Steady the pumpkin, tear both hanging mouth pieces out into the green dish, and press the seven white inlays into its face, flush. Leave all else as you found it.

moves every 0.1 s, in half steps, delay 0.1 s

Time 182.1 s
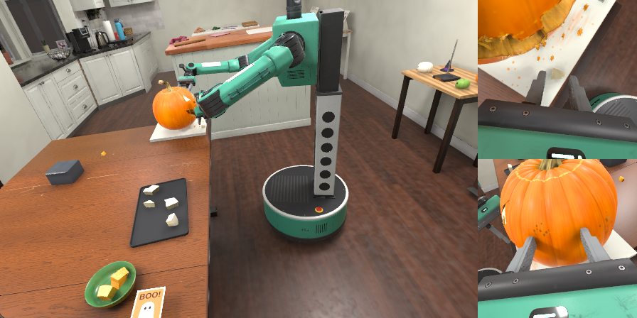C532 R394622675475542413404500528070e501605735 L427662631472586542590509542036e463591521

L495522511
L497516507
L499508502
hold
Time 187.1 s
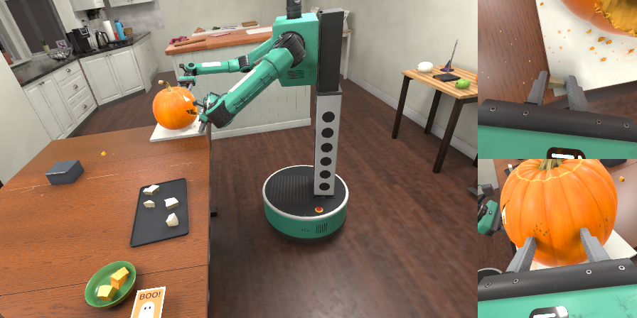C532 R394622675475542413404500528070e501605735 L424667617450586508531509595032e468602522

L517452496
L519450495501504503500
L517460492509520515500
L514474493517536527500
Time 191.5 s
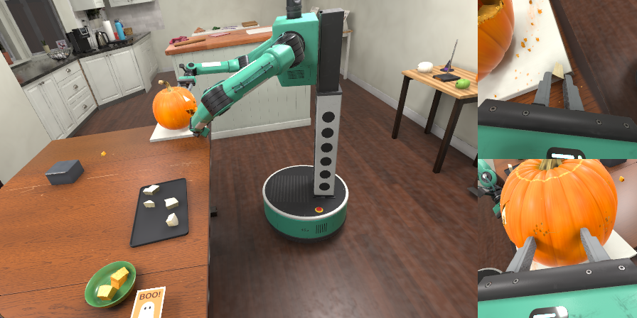C532 R394622675475542413404500528070e501605735 L425669614492562578582548470019e469582505

L501476498
L503452499502498501500
L503430503507486503500
L507428505514472504500
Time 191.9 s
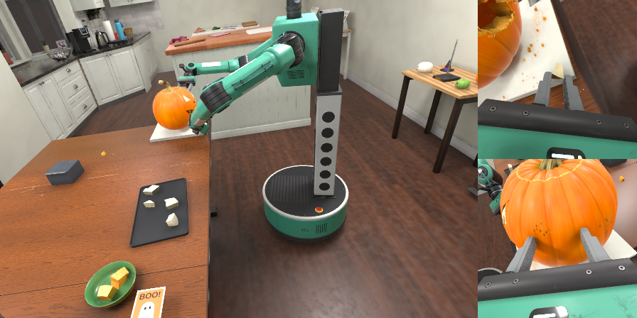C532 R394622675475542413404500528070e501605735 L425663614490561578583549472019e469578503

L509438510520458504500
L512454514522446505500e496474498
L514458523519438502500e476470525
L514456528512436498500e461466546
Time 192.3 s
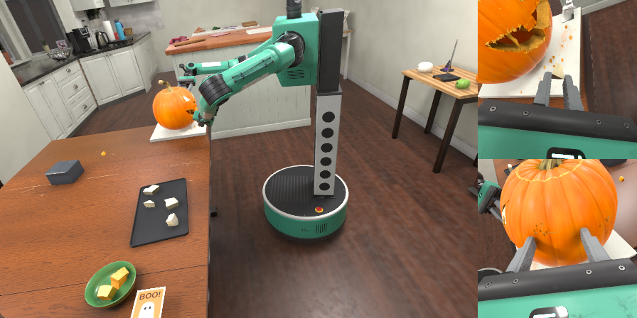C532 R394622675475542413404500528070e501604735 L427649618457549576584552514019e468568501

L514454532502436494500
L517454538496434490500
L517456542489436485500
L517458542486436483500
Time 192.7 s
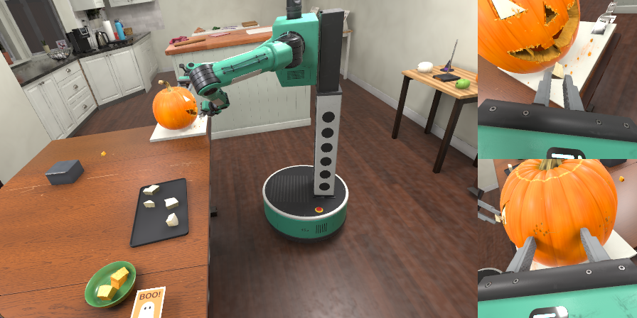C532 R394622675475542413404500528070e501605735 L430641624433552552574548547019e460563513

L516462539483438484500
L515464537482438486500
L516462535484436487500
L516464535486436487500
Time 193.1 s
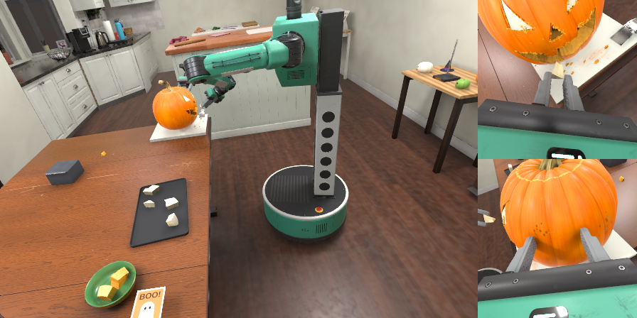C532 R394622675475542413404500528070e501605735 L433633631424564512553549570019e450558540

L510468533487438490500
L503474529488446493500e498500601
L484486522493466495500e502482572
L470496513496486498500e502482536
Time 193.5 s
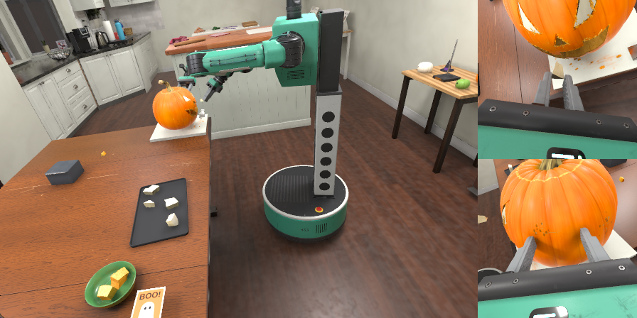C532 R394622675475542413404500528070e501605735 L434627638431568475524554581019e448559565

L477502503500496500500e500496511
L492500499
hold
hold
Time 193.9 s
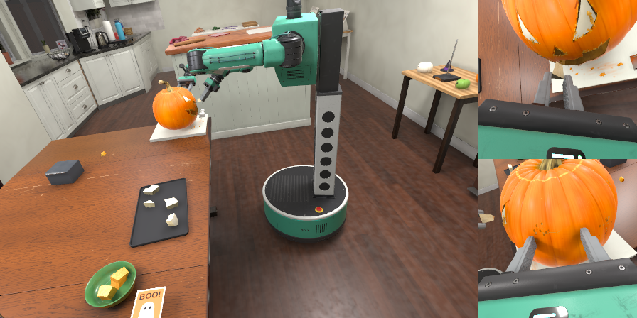C532 R394622675475542413404500528070e501605735 L430628639432568472521554581019e449557569

L488504497
L474508495501500498500
L474506495
L479504498503500499500
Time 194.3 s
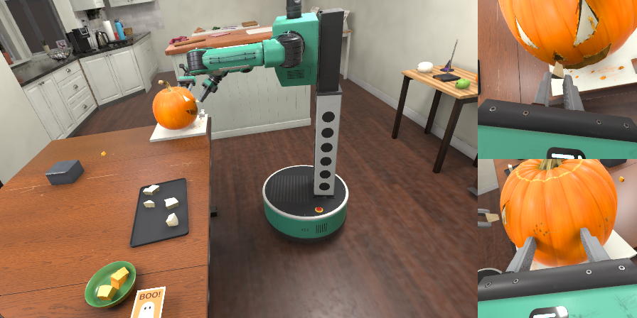C532 R394622675475542413404500528070e501605735 L425629639433569472522554581019e448557568

L485502500
L487502499
hold
hold
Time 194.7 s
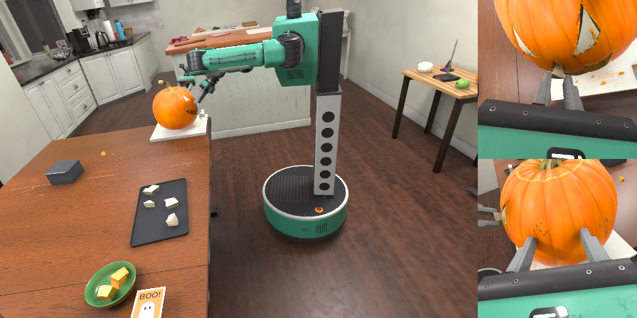C532 R394622675475542413404500528070e501605735 L423630639433569473522553582019e448557568

L501498498
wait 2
L496500498
L490502498
L487502499498500499500
L489502500
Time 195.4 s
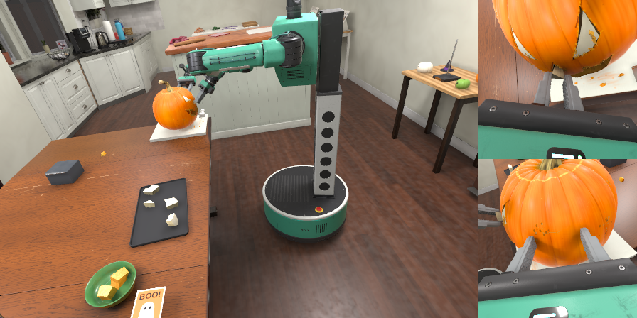C532 R394622675475542413404500528070e501605735 L422630640433569473522553582019e448558568

L494500499
hold
hold
L499498497500500500531
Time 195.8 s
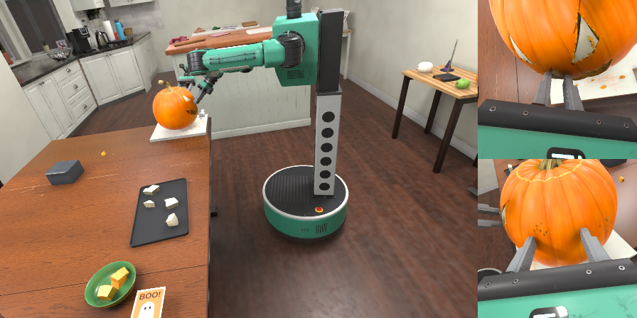C532 R394622675475542413404500528070e501605735 L420630640434569472523554581019e448558568

hold
hold
hold
hold
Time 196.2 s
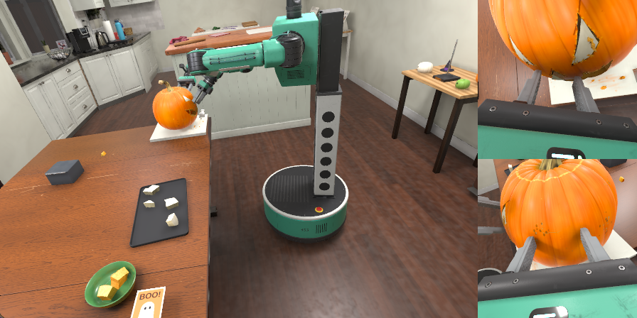C532 R394622675475542413404500528070e501605735 L420630640434569472523554581050e448558568

hold
L510498496
L524496495
L523492492503506508500
L510488487508518521500
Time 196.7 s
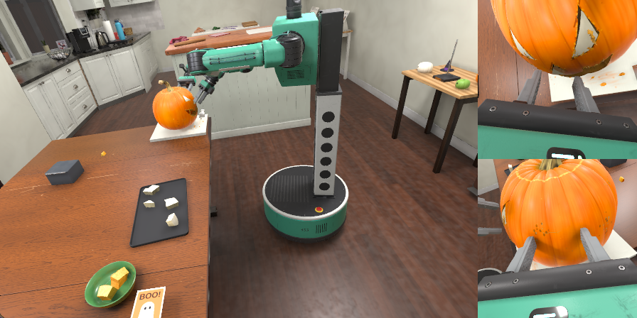C532 R394622675475542413404500528070e501605735 L423630639432568474523554581050e448557568

L497486481512526533500
L491484476512532542500
L489484480513534545500
L488484482515534546500
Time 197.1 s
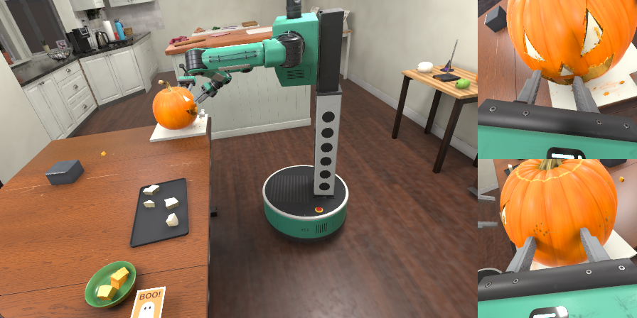C532 R394622675475542413404500528070e501605735 L421627636412548497526553581050e448555559

L486484481514532543500
L487486484510528537500e502514455
Re494498493 L492490488507520525500e505526458
L499494493503510512500e503522473
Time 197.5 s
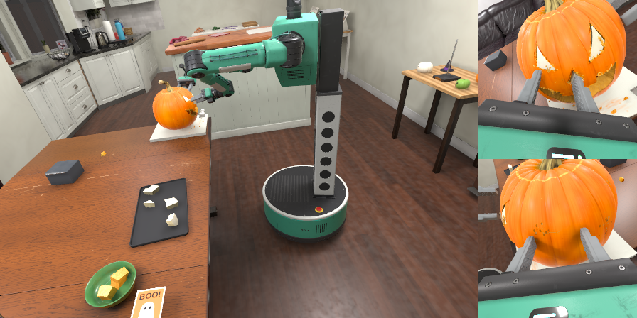C532 R394622675475542413404500528070e501605735 L419624633405525518528553580050e448556552

hold
hold
hold
L496500498
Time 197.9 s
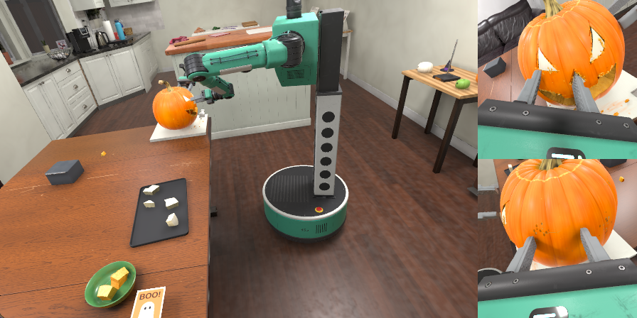C532 R394622675475542413404500528070e501604735 L419624633405522520529553580050e449558549

L489502500
L488502502
L491502501502500501500
L491502501
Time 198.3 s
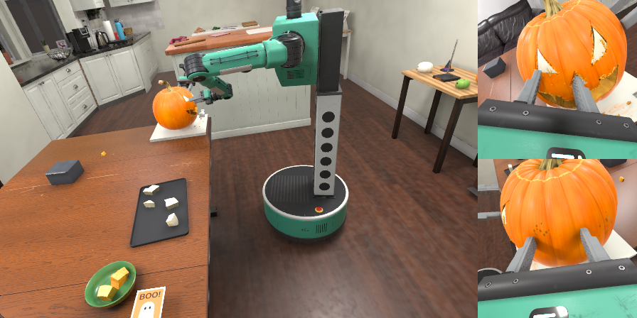C532 R394622675475542413404500528070e501604735 L417625634404521520529553580050e449559549

L491502501
hold
L496498498
hold
hold
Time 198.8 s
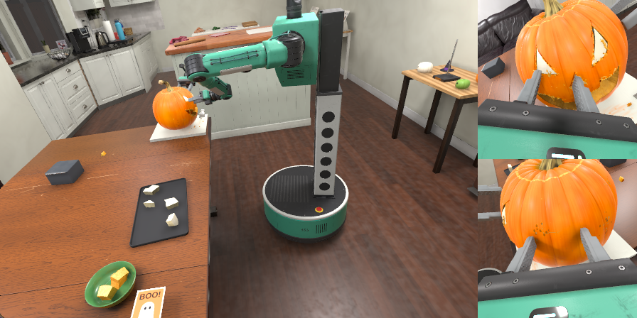C532 R394622675475542413404500528070e501604735 L416625634405521521529553580050e449559549

L518494493500498500484
L539490484503502499500
L538488462512518492500e515500415
L521488440520534483500e539506336
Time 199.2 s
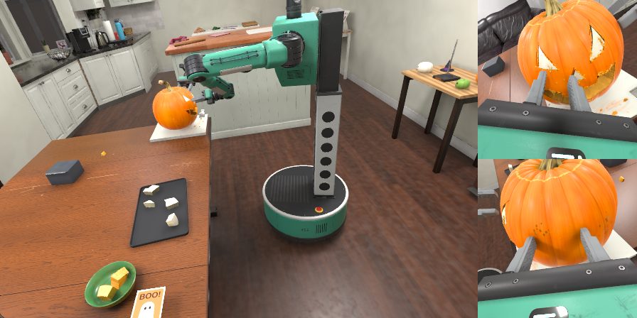C532 R394623675475542413404500528070e501604735 L421624631406523526534549580034e450559542

L501490422525540478500e563498305
L488492417525542476500e580484319
L482496410524540473500
L480500398522536468500
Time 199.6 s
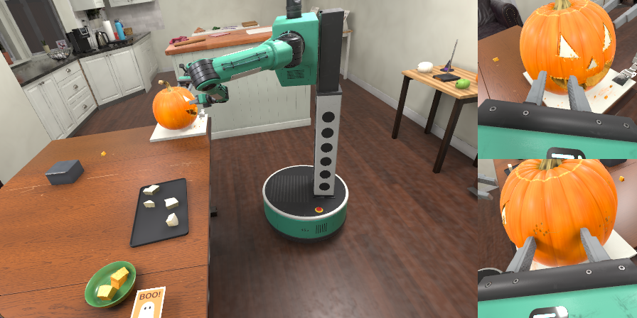C532 R394622675475542413404500528070e501604735 L419623614423532555563526573034e466556504

L480504385521530466500
L479508376518522464500
L477512371513514464500
L476512372511506468500
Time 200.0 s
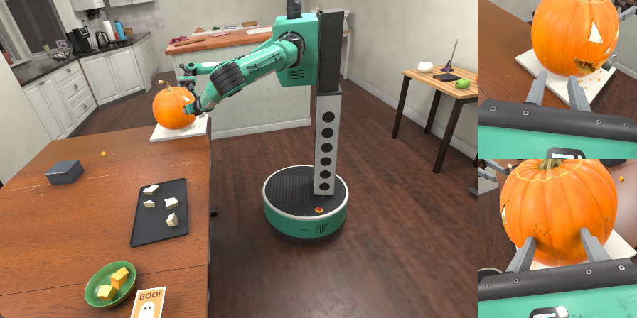C532 R394622675475542413404500528070e501604735 L414625590443541571578499563034e489558480

L476516372508500471500
L478520373503496473500
L477520375500490474500
L477522375498484475500
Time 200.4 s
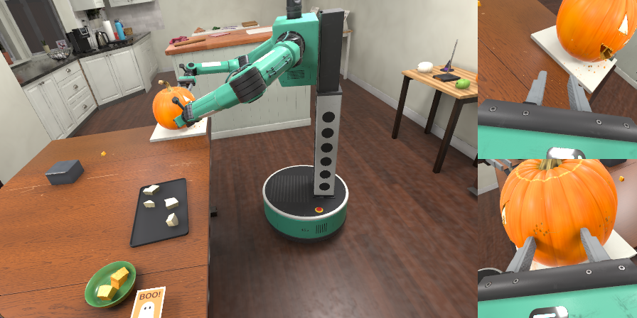C532 R394622675475542413404500528070e501604735 L409629563450550571574481565034e502559472

L475524374495480476500
L476526372492478477500
L478526373487478479500
L480528370484474480500e509496493
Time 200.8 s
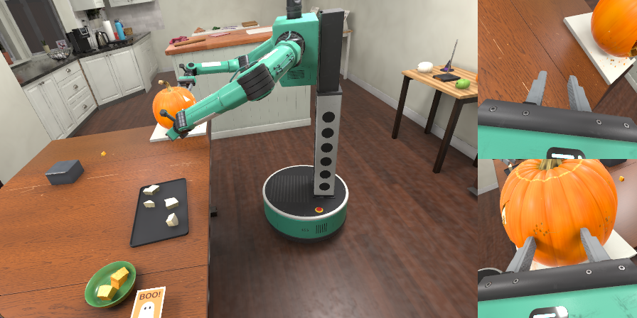C532 R394622675475542413404500528070e501604735 L404634539450560562561474575034e507557469

L480530374482472481500e504500495
L480532370477470483500e501502498
L479532371474470485500e493500501
Re495502491 L480534368471470486500e487504505
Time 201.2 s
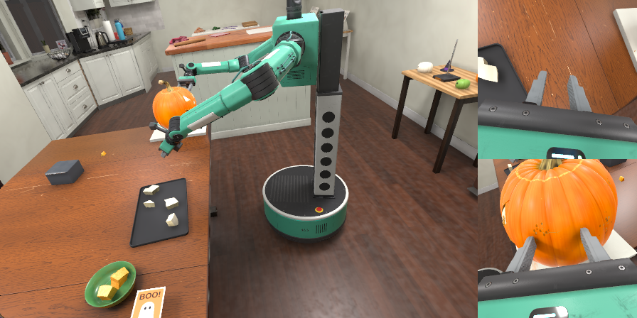C532 R394622675475542413404500528070e501605735 L399642508448576538538481590034e509557468

L481532370469470487500e477500508
L482534368466468488500e469500513
Re495502491 L480532374465470490500e462506517
L481536381465474490500
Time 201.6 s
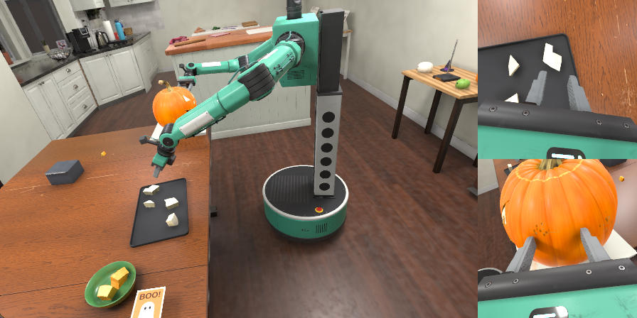C532 R394622675475542413404500528070e501605735 L395649480450586508517501599034e505558470

L482538410472480490500
L480538450483490495500
L483532484492496499500
L493516497
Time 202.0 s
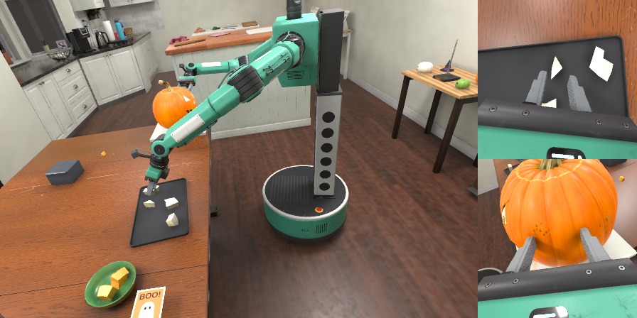C532 R394622675475542413404500528070e501605735 L390657467454588491508513599034e496560475

L499502502
hold
hold
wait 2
L501498503
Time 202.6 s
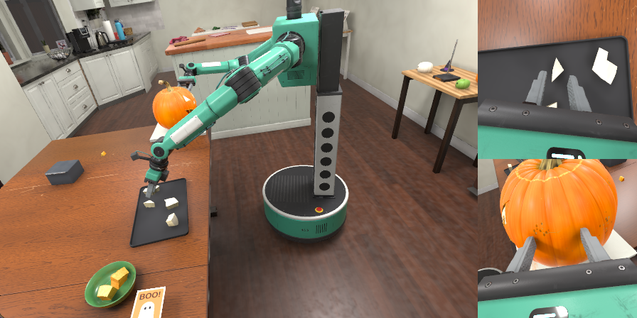C532 R394622675475542413404500528070e501605735 L390658467454588491508514599034e496560475

hold
L503498503
hold
L502496501
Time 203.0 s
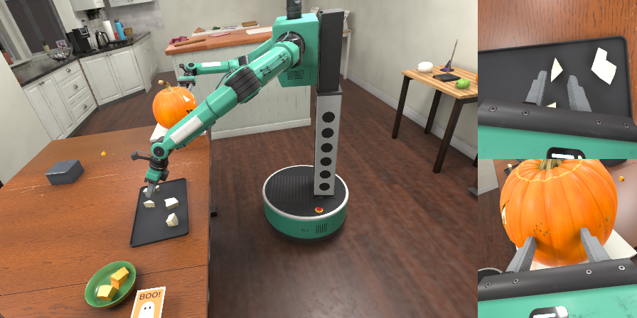C532 R394622675475542413404500528070e501605735 L390658467454588491508514599034e496560475

L500500500
L489518500502502501500
L479538498
L476544496
L479534498500502500500
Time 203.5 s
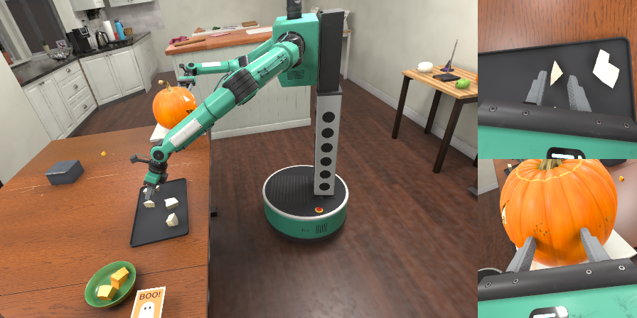C532 R394622675475542413404500528070e501605735 L388662467454588492509513599034e492563478

L489518500
hold
hold
hold
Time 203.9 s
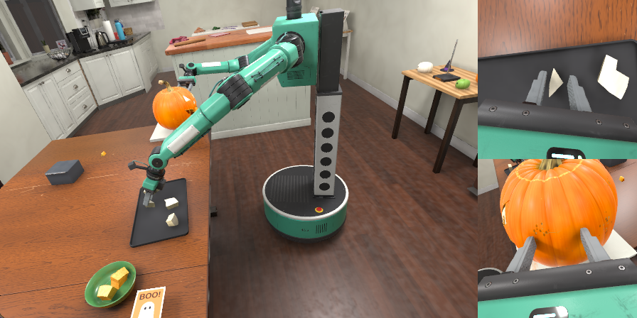C532 R394622675475542413404500528070e501605735 L385667466454588493509513599034e488567481

hold
L503498499
hold
L503496499
hold
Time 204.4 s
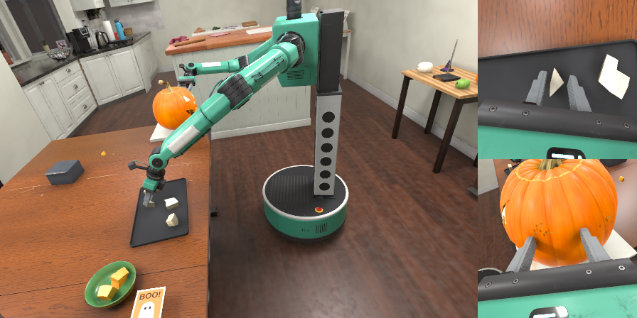C532 R394622675475542413404500528070e501605735 L385667466454588493509513599034e488567481

hold
hold
L502498501500500500484
hold
hold
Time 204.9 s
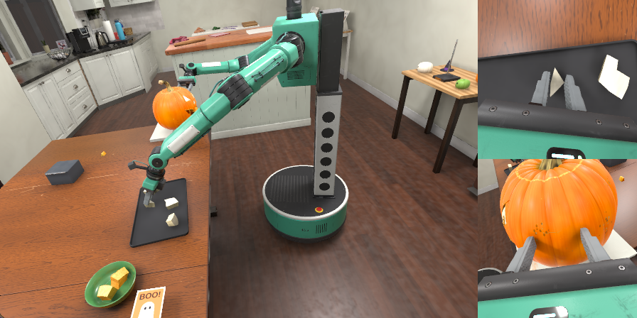C532 R394622675475542413404500528070e501605735 L385667466454588493509513599020e488567481

hold
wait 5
L502500501
hold
hold
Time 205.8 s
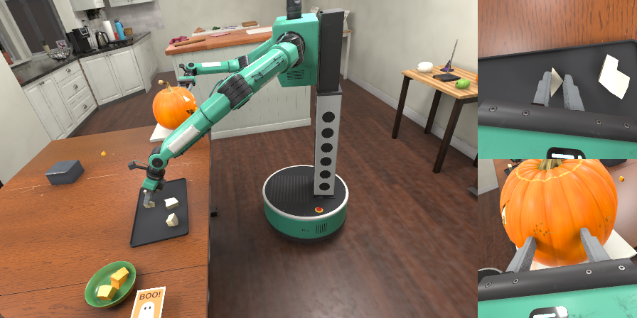C532 R394622675475542413404500528070e501605735 L385667466454588493509513599020e488567481

L501476503
L501450507502500501500
L502426527509502504497
L502416555518504510500
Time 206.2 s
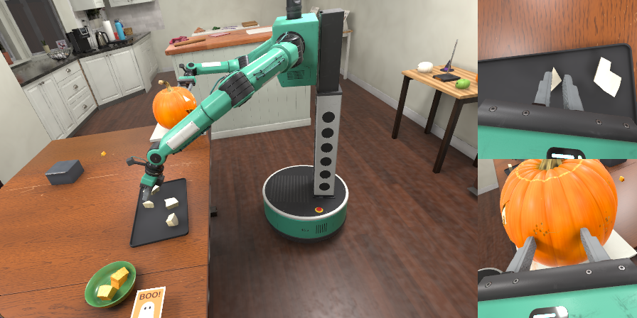C532 R394622675475542413404500528070e501605735 L385661467453588494509512599018e490565479

L503424590526506515500
L503440614533508519500e533486479
L504448628536510522500
L507452627534510523497
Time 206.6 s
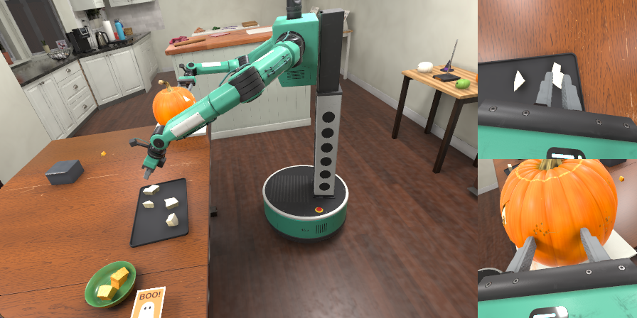C532 R394622675475542413404500528070e501605735 L385645490442580516515491598015e501559472

L510464604527508518500
L506480557515504511497
hold
L502500501502502501497
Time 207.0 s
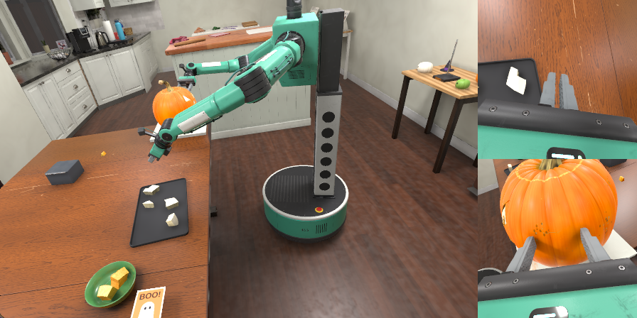C532 R394622675475542413404500528070e501605735 L386640504437572527519480596007e504560471

hold
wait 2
R502498501
hold
hold
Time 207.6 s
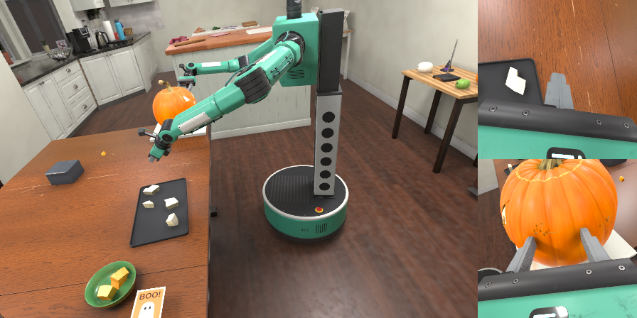C532 R394622675475542413404500528070e501605735 L386641504437572528520480596000e504560471

hold
hold
R509486524
R516472544
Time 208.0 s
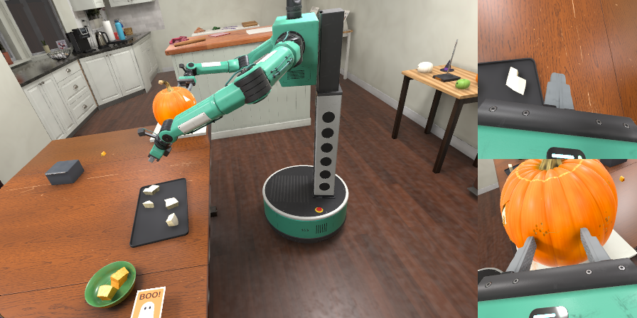C532 R395622676475542413404500527070e501604736 L386641504437572528520479596000e504560471

R522442551
R526418537
R523420523
R517440512e500474520
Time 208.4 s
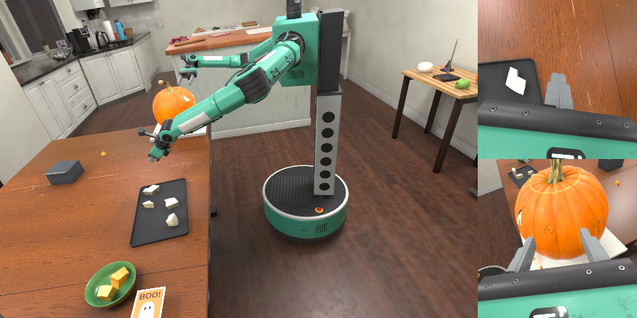C532 R399609684475542413404500528070e504601742 L386641504437572528520480596000e504560471

R507466503
hold
hold
R504498502
B500500499
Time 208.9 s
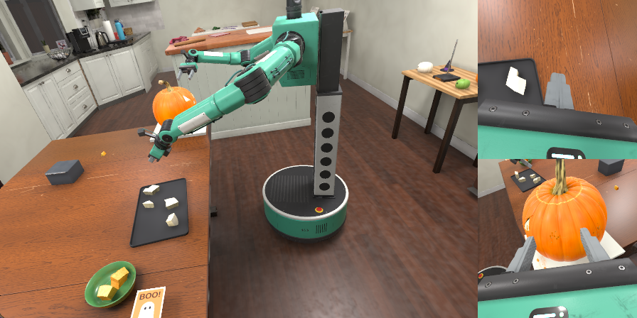C532 R400604685475542413404500528070e505598745 L386641504437572528520480596000e504560471

B504501490
B510504473
B517506456
B521507445
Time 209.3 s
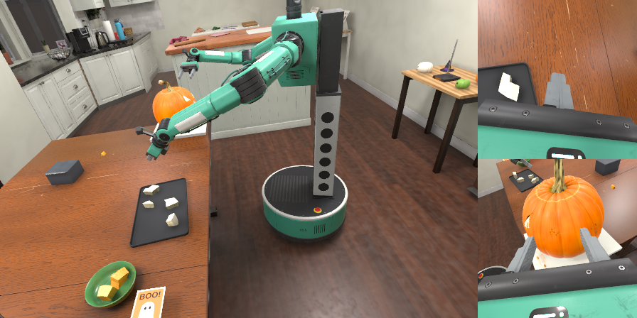C532 R401603690472542414405500531070e507598747 L381640510438572531523479595000e496560473

B523507440
B522507442
B519506451
B513504465
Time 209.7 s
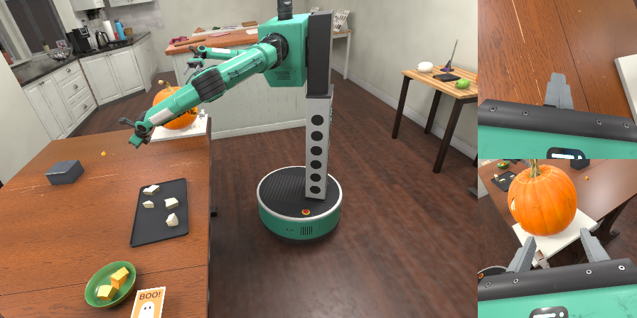C532 R405604719458542420411500547070e520598756 L355641544444572541539480590000e464560488

B505502484
hold
hold
hold
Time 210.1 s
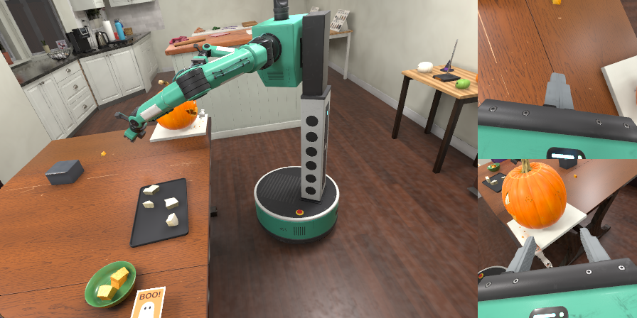C532 R408604728453542422415500552070e526598759 L347641558447572544544480587000e453560494

hold
R501500503 L510502482500500500534
L525502456503498499500
L540506428503496497500
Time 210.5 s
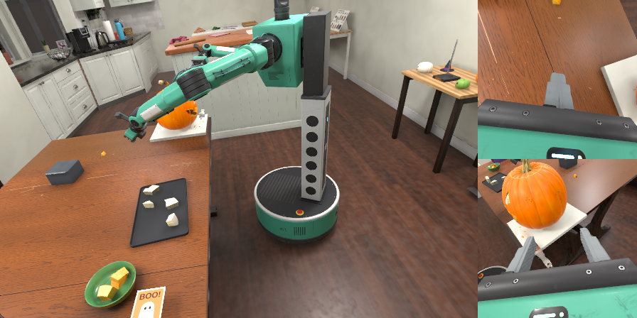C532 R408604729453542422415500552070e526598759 L348641556447572544544480587005e453560494

L547510411502496496500
L549512399501496494500
L552512394499496491500
L553514390495494487500
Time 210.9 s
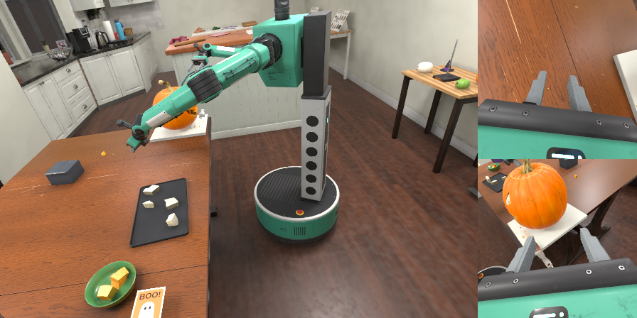C532 R409603728453542422415500552070e526598759 L358644535448574543540476589034e467560484

L553514386491492485500
L553514386486490481500
L554514384482490477500
L552514383477488473500
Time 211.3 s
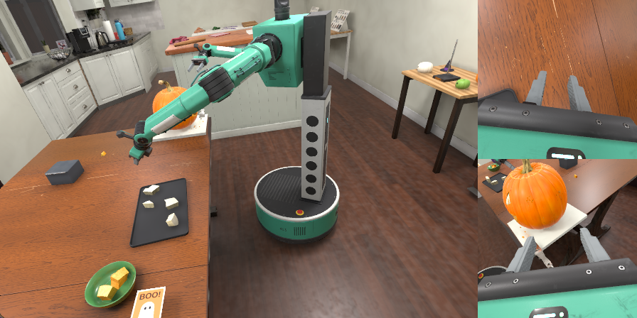C532 R409603728453542422415500552070e526598759 L367647514454581536533478592034e475558480

L553512381474486469500
L554510379467484464500
L552510379461484459500
L544510391459484459500
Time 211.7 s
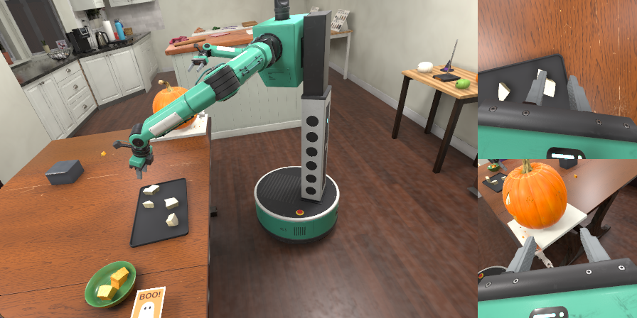C532 R409603728453542422415500552070e526598759 L378650488471595515520491597034e479557478

L537514407461486464500
L522526442474490478500
L510534476489496491500
L502524494
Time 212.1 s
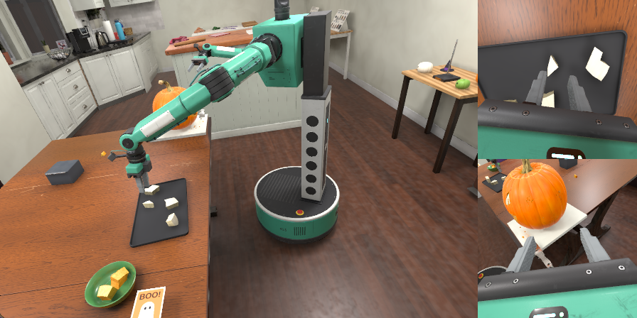C532 R408603728453542422415500552070e525598759 L386655468495599488511512599034e472559481

hold
hold
hold
hold
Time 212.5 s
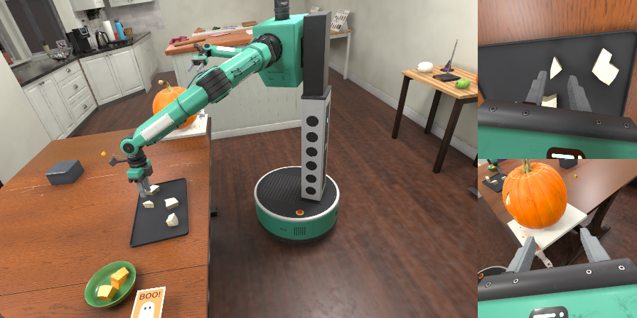C532 R409603728453542422415500552070e526598759 L386657467495599487511513599034e471559481

hold
L500496504
hold
hold
hold
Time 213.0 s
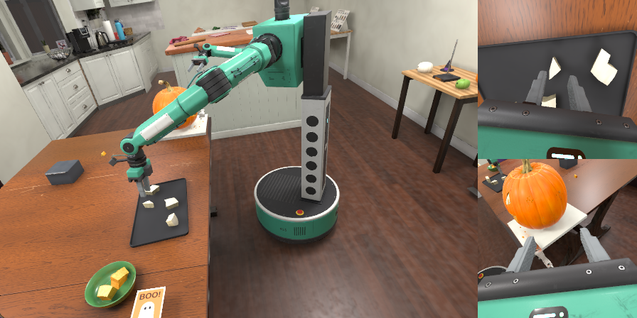C532 R409603728453542422415500552070e526598759 L385657468495599487511513599034e471559481

L502522496
L499546491498500499500
L498550488
L499538491498500499500
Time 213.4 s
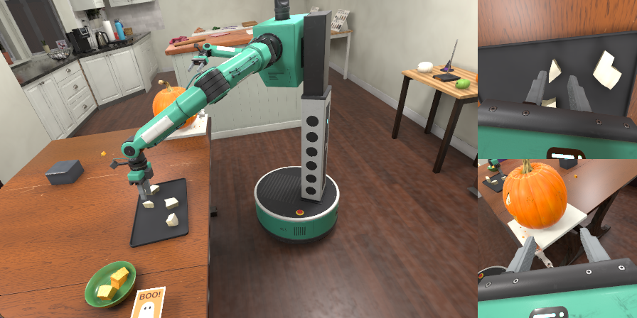C532 R409603728453542422415500552070e526598759 L385664466496599487511514598034e467562484

L504520495
hold
hold
L502496501
